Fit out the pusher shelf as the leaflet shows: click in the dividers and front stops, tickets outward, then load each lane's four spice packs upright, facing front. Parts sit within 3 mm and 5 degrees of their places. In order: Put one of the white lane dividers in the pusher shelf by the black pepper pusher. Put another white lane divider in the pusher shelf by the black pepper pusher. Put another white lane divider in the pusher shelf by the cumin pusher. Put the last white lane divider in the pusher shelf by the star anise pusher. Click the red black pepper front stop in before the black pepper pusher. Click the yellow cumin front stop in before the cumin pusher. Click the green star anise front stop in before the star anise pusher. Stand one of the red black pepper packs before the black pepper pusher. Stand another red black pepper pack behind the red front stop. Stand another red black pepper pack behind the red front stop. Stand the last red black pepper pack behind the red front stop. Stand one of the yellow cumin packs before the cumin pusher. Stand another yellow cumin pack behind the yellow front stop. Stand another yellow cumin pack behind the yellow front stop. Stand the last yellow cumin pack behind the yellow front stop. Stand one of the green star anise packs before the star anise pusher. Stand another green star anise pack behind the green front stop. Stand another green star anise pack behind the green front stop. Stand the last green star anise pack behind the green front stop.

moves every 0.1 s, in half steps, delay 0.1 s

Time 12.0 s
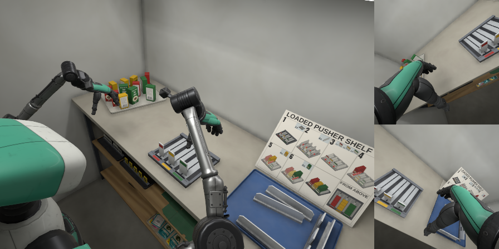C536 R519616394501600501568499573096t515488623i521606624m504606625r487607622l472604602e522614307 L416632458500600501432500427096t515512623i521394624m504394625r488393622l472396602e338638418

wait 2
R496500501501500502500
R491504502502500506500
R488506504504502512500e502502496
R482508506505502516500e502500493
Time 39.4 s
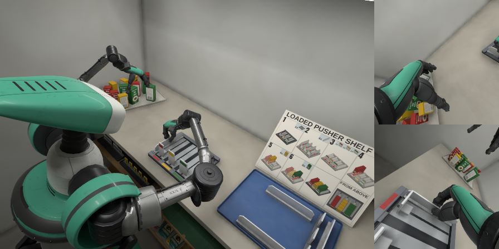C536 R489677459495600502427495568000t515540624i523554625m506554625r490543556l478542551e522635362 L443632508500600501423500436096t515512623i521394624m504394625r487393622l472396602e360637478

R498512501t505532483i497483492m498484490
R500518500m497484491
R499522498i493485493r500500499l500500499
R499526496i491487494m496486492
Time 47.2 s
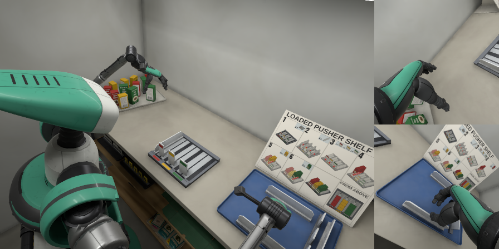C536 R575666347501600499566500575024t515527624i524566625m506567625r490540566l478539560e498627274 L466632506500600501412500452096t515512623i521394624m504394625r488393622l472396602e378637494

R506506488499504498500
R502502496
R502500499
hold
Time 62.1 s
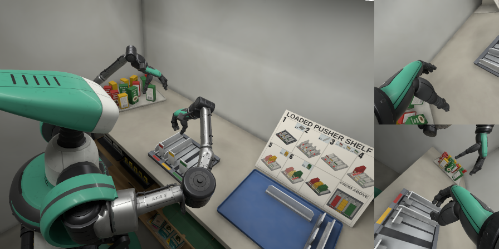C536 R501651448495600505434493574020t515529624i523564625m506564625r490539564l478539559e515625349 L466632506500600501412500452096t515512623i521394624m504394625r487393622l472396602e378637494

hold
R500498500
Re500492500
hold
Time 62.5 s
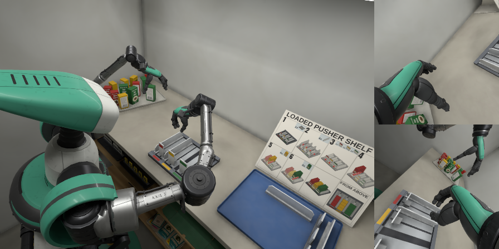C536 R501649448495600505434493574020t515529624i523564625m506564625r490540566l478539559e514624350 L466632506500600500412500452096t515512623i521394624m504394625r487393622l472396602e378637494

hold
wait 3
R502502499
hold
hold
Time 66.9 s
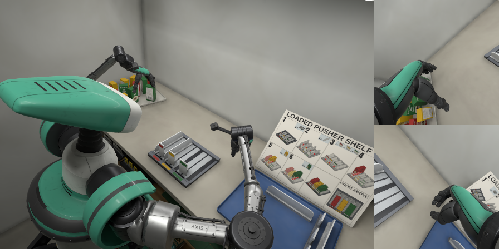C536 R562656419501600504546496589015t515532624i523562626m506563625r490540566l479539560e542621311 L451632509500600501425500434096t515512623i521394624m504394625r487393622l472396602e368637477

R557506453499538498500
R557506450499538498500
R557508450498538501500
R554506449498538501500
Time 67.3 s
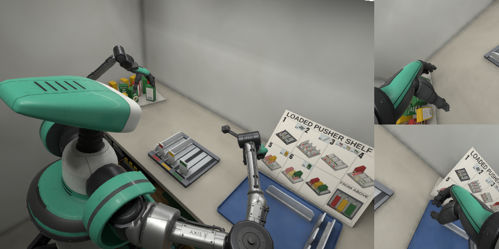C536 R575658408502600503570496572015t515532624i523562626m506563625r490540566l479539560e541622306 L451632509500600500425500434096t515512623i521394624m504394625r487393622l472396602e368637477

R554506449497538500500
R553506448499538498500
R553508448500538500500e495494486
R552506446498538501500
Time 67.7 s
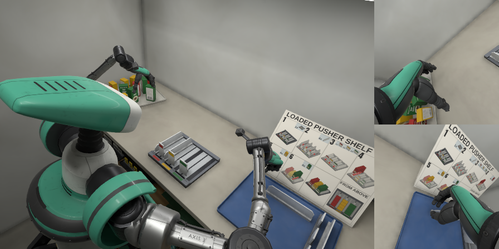C536 R587659397502600502587497549015t515532624i523562626m506563625r490540566l479539560e540623303 L451632509500600501425500434096t515512623i521394624m504394625r487393622l472396602e368637477

R551504447498538501500
R551506447497536500500
R551508444499536498500
R548508444500538500500
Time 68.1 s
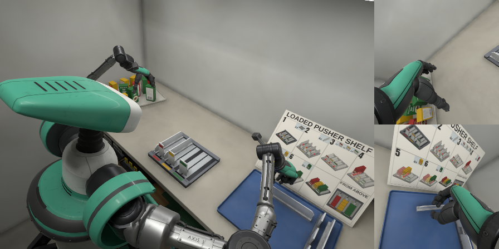C536 R598661386502600501597498523015t515532624i523562626m506563625r490540566l479539560e539622301 L451632509500600501425500434096t515512623i521394624m504394625r487393622l472396602e368637477

R548506444498538501500
R547504445498538501500
R547506445500538500500
R545506444499538498500
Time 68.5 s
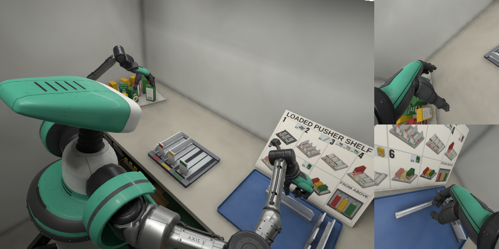C536 R609662373501600500600499494015t515532624i523562626m506563625r490540566l479539560e539623301 L451632509500600501425500434096t515512623i521394624m504394625r487393622l472396602e368637477

R544506445499538498500e505492514
R544506445500538500500
R543506443500538500500
R541508444498538501500
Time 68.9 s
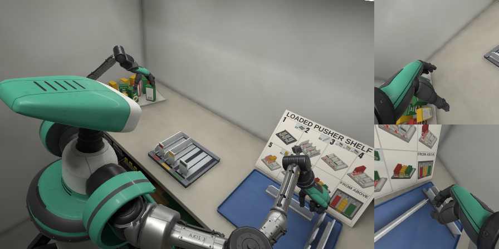C536 R619664361501600500594499466015t515532624i523562626m506563625r490540566l479539560e540622304 L451632509500600501425501434096t515512623i521394624m504394625r488393622l472396602e368637477

R541506447498538501500
R536506451500534500500
R529506458499528498500
R520508467499522498500
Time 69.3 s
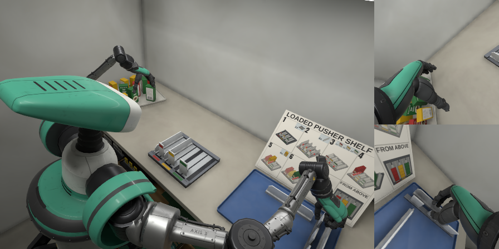C536 R627666350500600500581500441015t515532624i523562626m506563625r490540566l479539560e542623309 L451632509500600501425500434096t515512623i521394624m504394625r487393622l472396602e368637477

R515508476500516500500
R509508486500510500500
R505506494
R502502496499502498500
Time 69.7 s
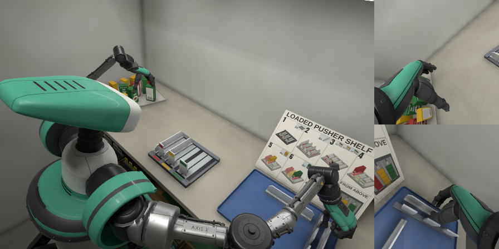C536 R631667344500600500573500431015t515532624i523562626m506563625r490540566l479539560e542624312 L451632509500600501425500434096t515512623i521394624m504394625r487393622l472396602e368637477

R502500499
R500500500
hold
hold
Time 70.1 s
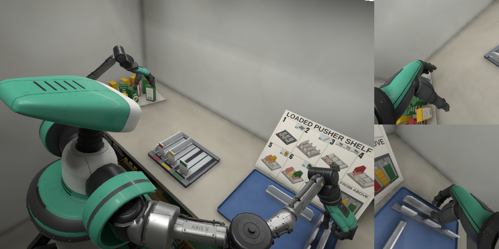C536 R631668344500600500572500431015t515532624i523562626m506563625r490540566l479539560e542624312 L451632509500600501425500434096t515512623i521394624m504394625r487393622l472396602e368637477

hold
hold
hold
R498498501
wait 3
R499510496501500502500
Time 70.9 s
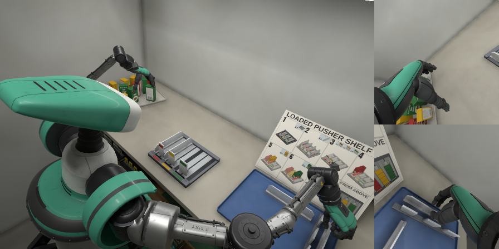C536 R631668344500600500572500431015t515532624i523562626m506563625r490540566l479539560e542624312 L451632509500600501425500434096t515512623i521394624m504394625r488393622l472396602e368637477

R498520494
R499528496
R499530498
R499526498
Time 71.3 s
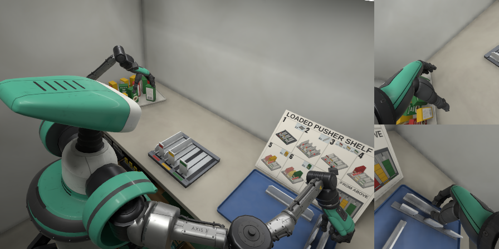C536 R631673343500600500572500431015t515532624i523562626m506563625r490540566l479539560e542625311 L451632509500600501425500434096t515512623i521394624m504394625r488393622l472396602e368637477

R500520500
R500512500
R500506500
hold
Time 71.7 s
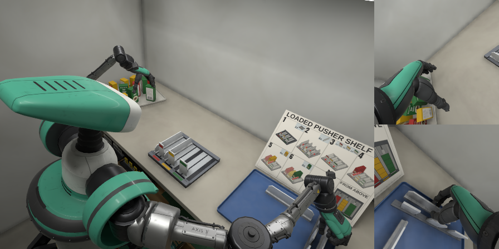C536 R631676343500600500572500431015t515532624i523562626m506563625r490540566l479539560e542627311 L451632509500600501425500434096t515512623i521394624m504394625r488393622l472396602e368637477

hold
R500500500
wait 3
Rt500505500i500494500m500495500
hold
Rt500505500i500494500m500495500
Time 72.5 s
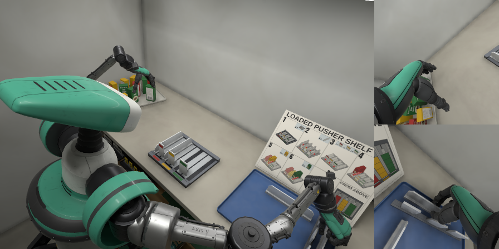C536 R631677343500600500572500431014t515532624i523561626m506562625r490540566l479539560e542627311 L451632509500600501425500434096t515512623i521394624m504394625r487393622l472396602e368637477

Rt500505500i500494500m500494500
Rt500505500i500494500m500495500
Rt500505500i500496500m500494500
Rt501504499i499496499m500499499
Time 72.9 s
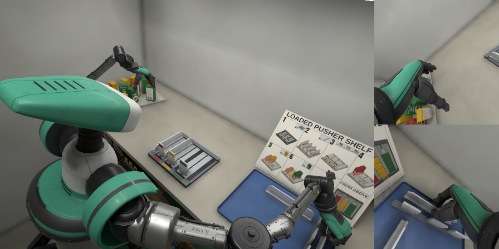C536 R631677343500600500572500431002t515538625i524554627m506555626r490540566l479539560e542627311 L451632509500600501425500434096t515512623i521394624m504394625r487393622l472396602e368637477

Rt501509496i499495497m500497497r500500498l500501498
Rt502514494i498493496m499496496r500500497l501500497
hold
Ri498493497m499494497r500500497l501500497
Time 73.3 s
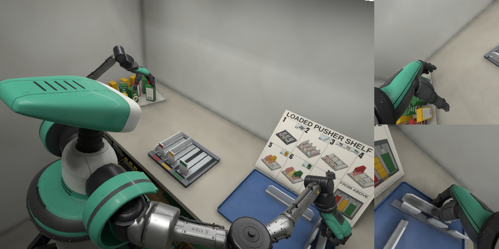C536 R631677343500600500572500431000t515539624i524553626m506554625r490540564l479539558e542627311 L451632509500600501425500434096t515512623i521394624m504394625r488393622l472396602e368637477

Rr500500497
Rl500500498
Rm500494498r500500497l500500498
R500496500
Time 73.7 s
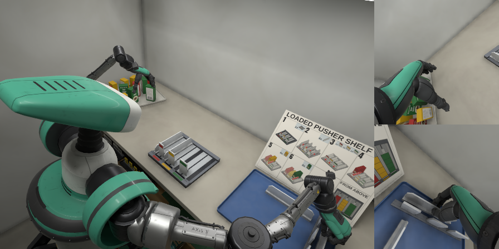C536 R631677343500600500572500431000t515539624i524553625m506554625r490540561l479539555e542627311 L451632509500600501425500434096t515512623i521394624m504394625r487393622l472396602e368637477

R500490500i498492497r500501497l500501498
R498476501
R498460501e499480498
R500450500r499501498l500501498
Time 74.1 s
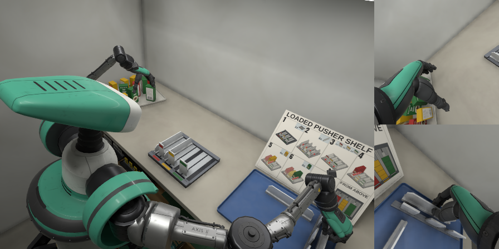C536 R631673343500600500572500431000t515539624i523553625m506554625r491541558l479540553e542626311 L451632509500600501425500434096t515512623i521394624m504394625r487393622l472396602e368637477

R500450497
R500458500
R500468500
R500480500r500502499l500501500
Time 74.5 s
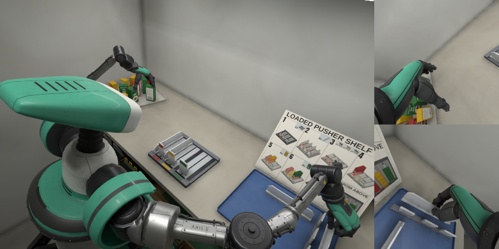C536 R631664343500600500572500431000t515539624i523553625m506554625r490542556l478541551e542622312 L451632509500600501425500434096t515512623i521394624m504394625r488393622l472396602e368637477

R500488500
R500492500
hold
hold
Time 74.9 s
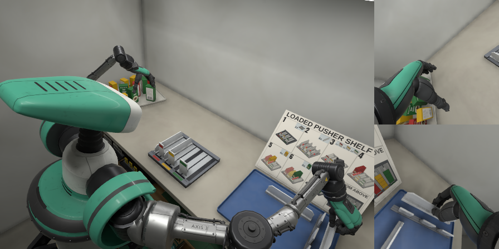C536 R631661343500600500572500431000t515539624i523553625m506554625r490543555l478542551e542622312 L451632509500600501425500434096t515512623i521394624m504394625r487393622l472396602e368637477

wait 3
R487488512
R474480529501500502500
R459480548
R445488563501502504500
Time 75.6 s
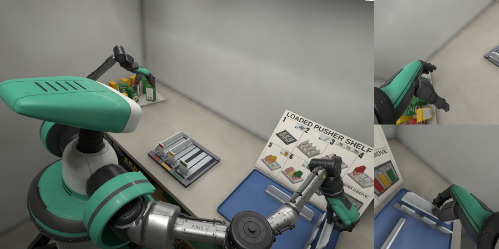C536 R629659346499600501572501431000t515539624i523553625m506554625r490543556l478542551e542621312 L451632509500600501425500434096t515512623i521394624m504394625r488393622l472396602e368637477

R437492572501502504500e502492513
R433494577502502506500e502490519
R430494577e503494520
R427494577502500506500e504496525
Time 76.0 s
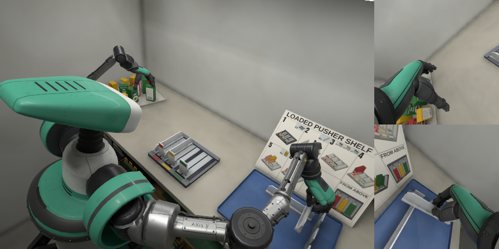C536 R616658361497600502571503430000t515539624i523553625m506554625r490543556l478542551e543620314 L451632509500600500425500434096t515512623i521394624m504394625r488393622l472396602e368637477

R426496575502502506500e504498529
R426494575e503494530
R425496573502500506500e504492539
R425492573502500506500e501482542
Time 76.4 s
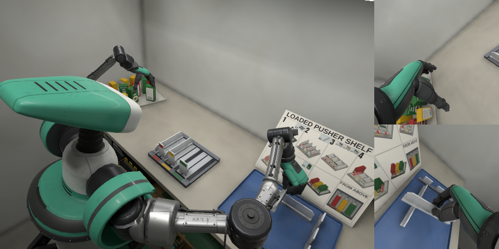C536 R600657377495600503570506429000t515539624i523553625m506554625r490543556l478542551e543619320 L451632509500600501425500434096t515512623i521394624m504394625r487393622l472396602e368637477

R424494572502502506500e497466542
R423494570e492452543
R421494569501502504500e489452546
R421494569502502506500e484452549 Le500502500
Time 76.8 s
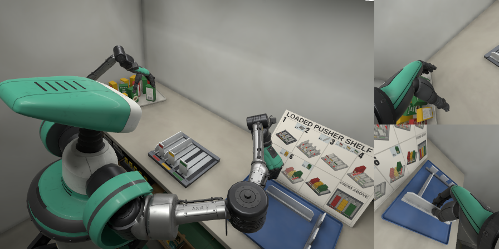C536 R583656393492600504570509429000t515539624i523553625m506554625r490543556l478542551e543612329 L451632509500600501425500434096t515512623i521394624m504394625r487393622l472396602e368637477

R421492569504502505500e478446551
R421494564504502505500e475448554
R419494563e472454556
R419492563502500506500e473468558
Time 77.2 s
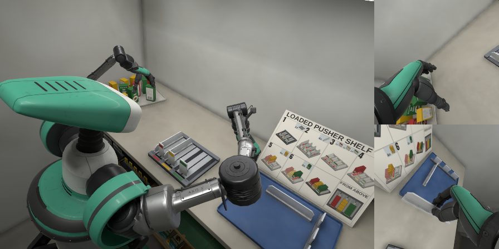C536 R566655408489599506568512428000t515539624i523553625m506554625r490543556l478542551e538601340 L451632509500600500425500434096t515512623i521394624m504394625r487393622l472396602e368637477

R419494563502500506500e471476559
R418494564504502505500e467476560
R417494562502502503500e469486558
R417492559501502504500e463484558
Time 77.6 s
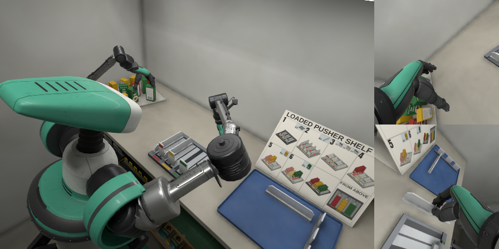C536 R548654422486599508567515428000t515539624i523553625m506554625r490543556l478542551e532595353 L451632509500600501425500434096t515512623i521394624m504394625r487393622l472396602e369638477

R417496557502500506500e457482557
R419496553504500505500e461490552
R432504546
R448514537502502503500
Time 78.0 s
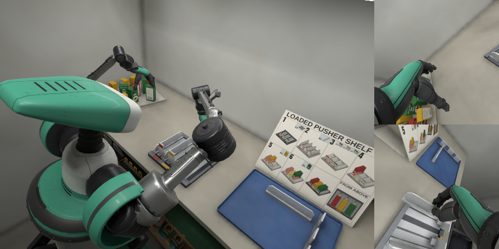C536 R530653434484598509566518427000t515539624i523553625m506554625r490543556l478542551e523592365 L451632509500600501425500434096t515512623i521394624m504394625r487393622l472396602e368638477

R467536520t501512496i499493498m500493497
R483550508
R494550502
R500542500
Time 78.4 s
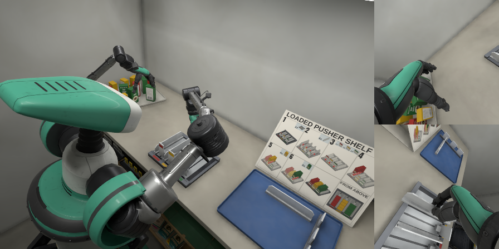C536 R522660440483598510565519427000t515539624i524553626m507554625r490543556l478542551e521596371 L451632509500600501425500434096t515512623i521394624m504394625r488393622l472396602e369638477

R500528500
R499516498e500502503
R499506498e497496502
R500502500
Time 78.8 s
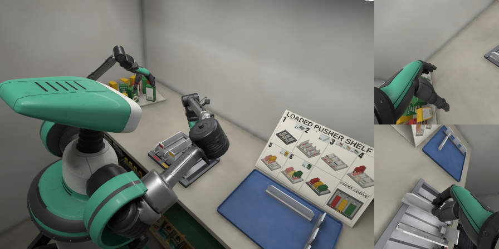C536 R522667440482598510565519427000t515539624i524552626m507554625r490543556l478542551e522598372 L451632509500600500425500434096t515512623i521394624m504394625r487393622l472396602e368638477

hold
R502500499
hold
hold
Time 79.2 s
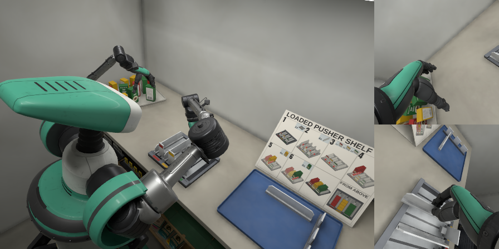C536 R522667440482598510565519427000t515539624i524552626m507554625r490543556l478542551e521598372 L451632509500600500425500434096t515512623i521394624m504394625r487393622l472396602e368637477

hold
hold
R486504485498500494500t502513496
R471512472499500488500
R468514467498502491500
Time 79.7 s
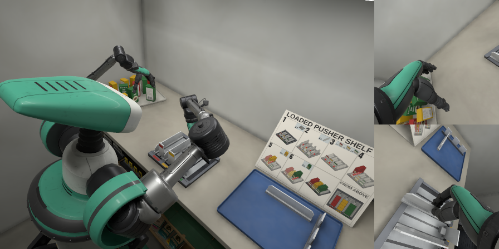C536 R520668438485598509566517427000t515539624i524553626m507554625r490543556l478542551e522598371 L451632509500600500425500434096t515512623i521394624m504394625r487393622l472396602e368637477

R471514472
R482514483
R495516494
R502514499
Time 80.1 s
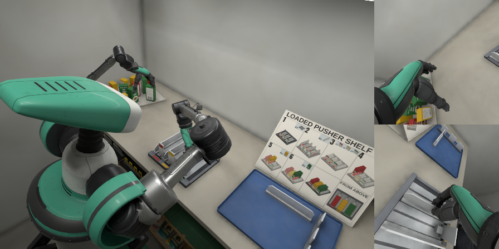C536 R515671433488599509566515426000t515539624i524553626m507554625r490543556l478542551e522596369 L451632509500600501425500434096t515512623i521394624m504394625r488393622l472396602e368637477

R501510502
R502508503
R504506505
R501506502503500498500
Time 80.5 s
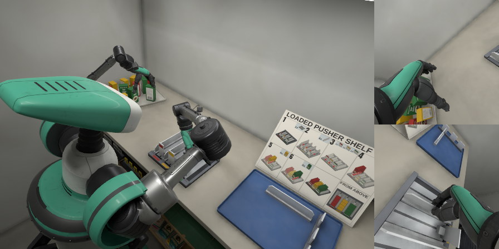C536 R516674433488599509566515426000t515539624i524553626m507554625r490543556l478542551e523598370 L451632509500600501425500434096t515512623i521394624m504394625r487393622l472396602e368637477

R500508497505500496500
R502504493
R504502492500500497500
R497500500490500490500
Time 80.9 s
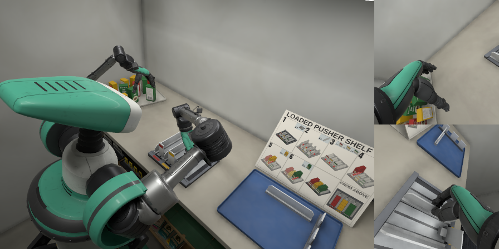C536 R516675433490599511566515426000t515539624i524553626m507554625r490543556l478542551e523598369 L451632509500600501425500434096t515512623i521394624m504394625r487393622l472396602e368637477

R490500507481500482500e461500544
R487502512479500478500
R487502512480500480500e462518546
R492504506488500487500e480524533
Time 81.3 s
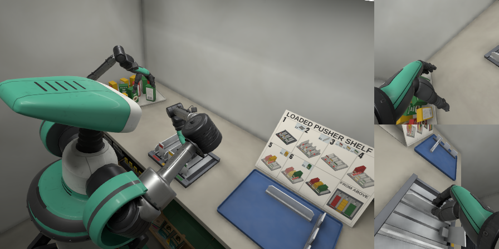C536 R515676434502600498567497426000t515539624i524553626m507554625r490543556l478542551e517598377 L451632509500600500425500434096t515512623i521394624m504394625r487393622l472396602e368637477

R497504502495500494500e495518514
R500504500t503513495i498493497m499493496e501510504
Re501504502
hold
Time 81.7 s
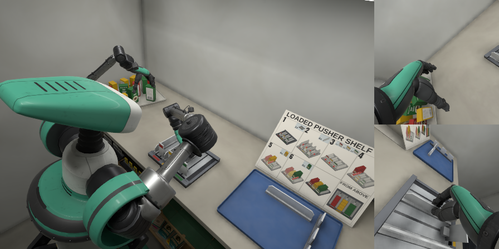C536 R514676435507600494566491426000t515539624i524553626m507554625r490543556l478542551e514602381 L451632509500600501425500434096t515512623i521394624m504394625r488393622l472396602e368637477

hold
hold
R502504499t503516494i498491497m499492496r500500501e508508497
R502508499502500503500t504526488i496486494m498488493e516514495
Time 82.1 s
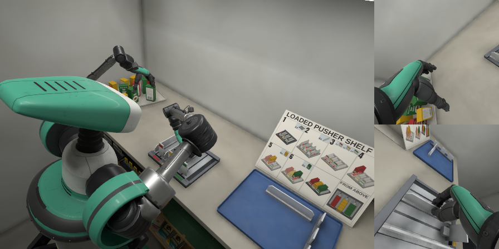C536 R514676435507600494566491426000t515539624i524553626m507554625r490543556l478542551e514602381 L451632509500600501425500434096t515512623i521394624m504394625r488393622l472396602e368637477

R500514497t505533483i495483492m498484491e513518498
R500520497e513522498
R499524498i495483492e512524499
R500528500t505533483m500485492r500500499e507522502
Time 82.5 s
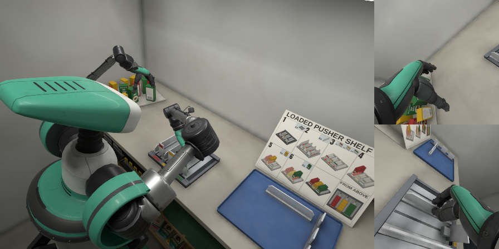C536 R514677435506600496566492426000t515540624i526552625m505553624r490543556l478542551e517605380 L450632509500600501425501434096t515512623i521394624m504394625r487393622l472396602e368637477

Re505520504
R500524497
R500516497
R500504497
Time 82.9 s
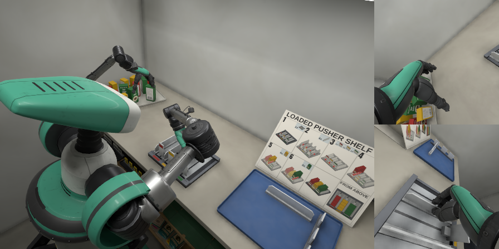C536 R514677435507600496566492425000t515540624i526551625m503553624r490543556l478542551e518607380 L450632509500600501425500434096t515512623i521394624m504394625r487393622l472396602e368637477

R500494497
R500484497
R500484497
hold
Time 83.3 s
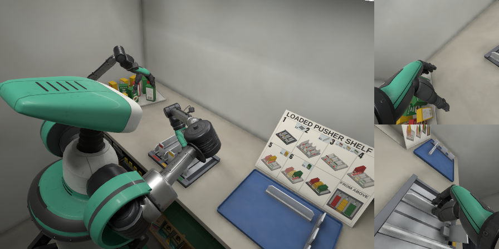C536 R515676435505600495567493426000t515539624i526551625m503553625r490543556l478542551e518606380 L451632509500600500425500434096t515512623i521394624m504394625r488393622l472396602e368638477

R499484498
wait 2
R499492498t503526488i495488494m502488492
R499498498t501509497i498496498m501496498
R499500498t500499500i500501500m500501500
R499498498t500499500i501501500m499501500
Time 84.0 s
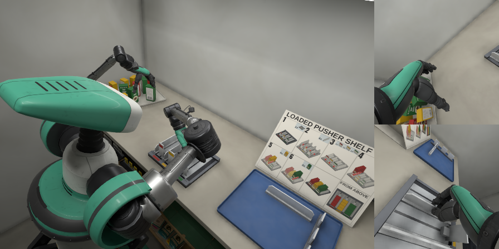C536 R515676435506600495566493426000t515539624i525552625m504553625r490543556l478542551e518606380 L451632509500600500425500434096t515512623i521394624m504394625r487393622l472396602e368637477

R499490498t500499500i501502500m499502500e496486498
R499480498t500499500i500502500m499502500e493478498
R499472498t500496499i500507500m500506500r500499501l500499501e494478495
R500466500t501492499i500510500m501508500r500499502l500500503
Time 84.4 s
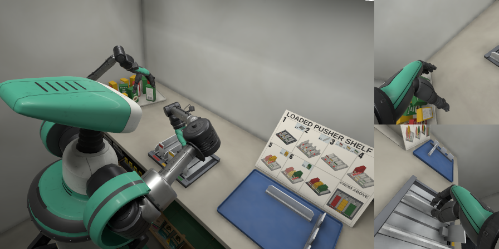C536 R515674435506600495566493426004t515536625i526554625m502555625r490543556l478542551e517604379 L451632509500600500425500434096t515512623i521394624m504394625r487393622l472396602e368638477

R500470500t501494500i499509500m502507500r500498506l500499504
R500476500i498505500m502504500r500499504l501497504e492480496
R500486500m502502500r500497504l501498505
R499494498t500501500m502501500r500498503l500500503
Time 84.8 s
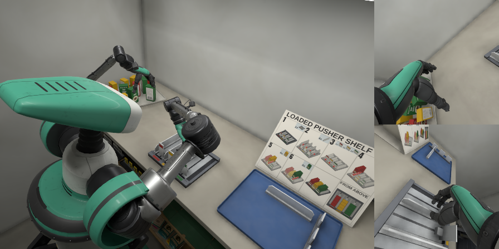C536 R515667435506600495566493426019t515529624i525564625m504563625r490541561l478540555e516600378 L451632509500600501425500434096t515512623i521394624m504394625r487393622l472396602e369638477

Rr500499503l500501503
Rr500500502l500500502
R504500499500498500500t500498500i500503500m500502500r500500502
R520494497500492500500r500500502e502484489
